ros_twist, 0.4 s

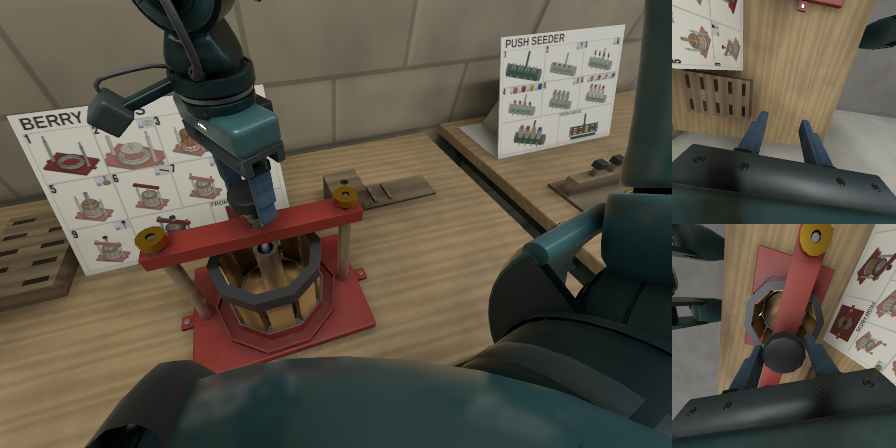R 375 -67 251, 0 0 -100, 95 31 0, 56. L 460 309 289, 1 -1 -100, -97 25 -1, 44. Base. Head -28 47. Camera 99 -38 485, 60 -32 -74, -47 -88 0

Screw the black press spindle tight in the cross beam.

right_twist: {linear: {x: 0.000, y: 0.002, z: -0.002}, angular: {x: 0.00, y: 0.00, z: 1.57}}
right_gripper: {position: 0.066}
left_twist: {linear: {x: 0.000, y: 0.000, z: 0.000}, angular: {x: 0.00, y: 0.00, z: 0.00}}
left_gripper: {position: 0.044}
cmd_vel: {linear: {x: 0.000, y: 0.000}, angular: {z: 0.000}}
head: {pan: 0.00, tilt: 0.00}
